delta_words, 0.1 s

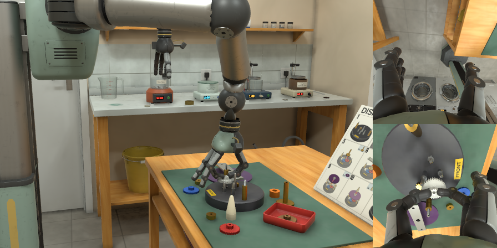R 117 408 1089, -5 100 -2, -96 -5 -27, 9, tips 0 -15 128, 23 78 145, 0 11 130, -23 88 141. L -91 155 1671, 0 100 0, 28 0 -96, 126, tips 0 76 145, 23 -74 147, 0 -74 147, -23 -74 147. Base. Camera 1320, 0 22 98, 100 -1 0

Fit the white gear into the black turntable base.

R down 4 near 1 tipaway 0 close 9t500512493i500500500m500480486r500501499 L tipaway 0
